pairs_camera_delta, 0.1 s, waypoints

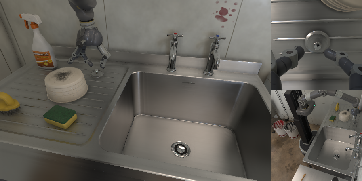R -194 -130 861, 3 78 63, -95 -17 26, 39, tips 0 -37 175, 30 120 161, 0 25 176, -30 120 161. Camera 734, -1 -81 -58

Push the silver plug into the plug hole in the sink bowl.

position x=+0 y=-1 z=+0 rotation rx=-0.3 ry=-0.7 rz=-0.5 grip=+8 thumb thumb_x=+0 thumb_y=+1 thumb_z=+1 index index_x=+0 index_y=+3 index_z=-3 middle middle_x=+0 middle_y=+9 middle_z=+2 ring ring_x=+0 ring_y=+3 ring_z=-3
